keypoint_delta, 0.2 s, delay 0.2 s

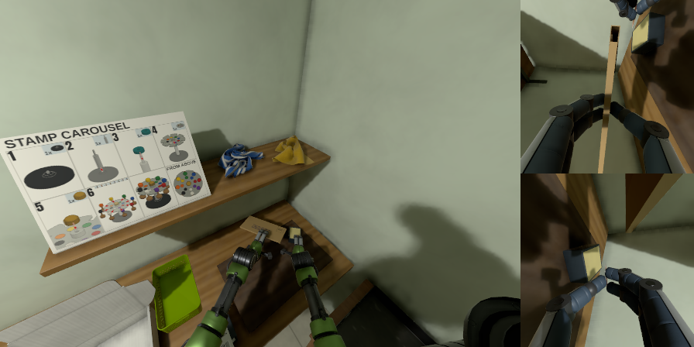R 200 837 554, 15 29 94, 5 -96 29, 0, tips 0 -9 145, 12 5 145, -12 5 145. L 22 784 546, 40 19 90, -8 98 -18, 1, tips 0 10 145, 12 -9 146, -12 -9 146. Base. Camera 945, 0 58 81, 100 0 0

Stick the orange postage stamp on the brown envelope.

R519397482504548473509552480t500506499i500495498m500495498 L576532523498487504497496501t500482491i500515493m500514494 B500500500
